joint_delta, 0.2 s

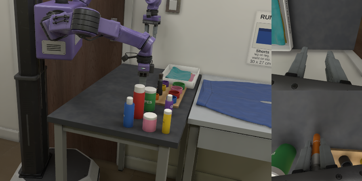R joints 116 59 53 115 -59 -85 78, 457 -255 60, 0 0 -100, 6 100 0, 18. L joints 154 17 13 97 -3 -74 99, 517 244 212, 0 0 -100, -88 47 0, 40. Torso joints 695. Base. Camera 368 -1539 517, 5 94 -34, 100 -2 7

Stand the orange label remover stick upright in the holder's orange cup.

R500500499500500500500497 B500500500
